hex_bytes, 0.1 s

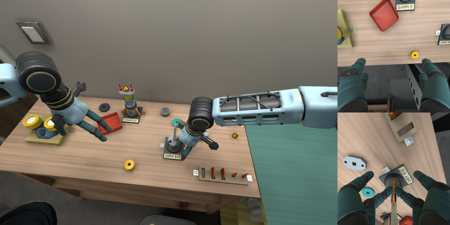R 67 552 270, -10 99 7, -59 0 -81, 81, tips 18 -49 131, 19 49 131, -19 7 127, -19 -8 128. L -261 424 256, 0 100 0, 99 0 -15, 112, tips 19 66 131, 19 -66 131, -19 -66 131, -19 66 131. Base. Camera 1482, 0 79 61, 100 0 0

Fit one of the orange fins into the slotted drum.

80A8008228007BB80045E800800800800800800800800800800800800800800800800800800000800800800800800800800800800800800800800800800
